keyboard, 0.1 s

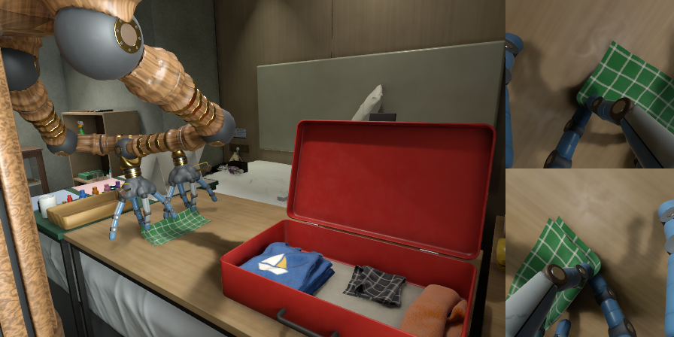R -411 454 1099, 17 98 -14, -64 22 73, 0, tips 0 -8 180, 118 0 176, 0 10 179, -115 0 177. L -274 453 1274, 18 97 -13, 64 -22 -74, 0, tips 0 8 180, 116 0 177, -1 -11 180, -115 0 177. Base. Camera 502, -1 23 97, 100 4 0

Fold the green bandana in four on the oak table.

R> a3 f2 w2 k1 l1 L> a2 f3 w2 k1 l1
